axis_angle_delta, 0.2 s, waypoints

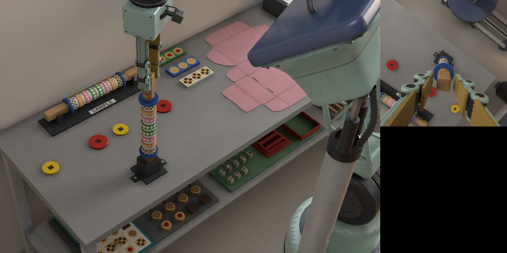R 621 113 381, 0 0 -100, -48 88 0, 44. Base. Camera -367 886 1463, 51 -48 -71, -65 -76 4

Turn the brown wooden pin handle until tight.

position: 0.0 0.0 0.0; rotation: 0.00 0.00 1.00 14.5
base: 0.0 0.0 0.0
